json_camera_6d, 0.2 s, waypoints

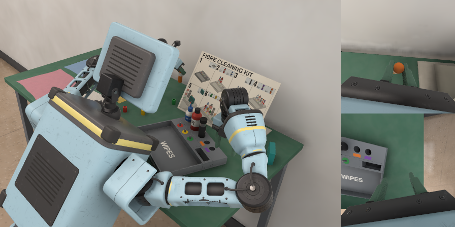R 196 124 1213, -5 83 56, 77 39 -51, 57. L 56 -219 1772, 47 43 77, 61 47 -64, 23. Base. Camera 920, 6 -83 -56
{"right": {"position": [0.196, 0.124, 1.213], "rotation": [0.641, -0.407, 0.651, 0.766, 0.392, -0.510], "gripper": 0.057}, "left": {"position": [0.056, -0.219, 1.772], "rotation": [0.634, -0.772, 0.043, 0.613, 0.468, -0.637], "gripper": 0.023}, "base": [0.000, 0.000, 0.000]}

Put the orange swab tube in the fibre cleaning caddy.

{"right": {"position": [0.201, 0.126, 1.213], "rotation": [0.645, -0.405, 0.648, 0.763, 0.393, -0.513], "gripper": 0.057}, "left": {"position": [0.032, -0.218, 1.738], "rotation": [0.636, -0.771, 0.046, 0.613, 0.468, -0.637], "gripper": 0.000}, "base": [0.000, 0.000, 0.000]}
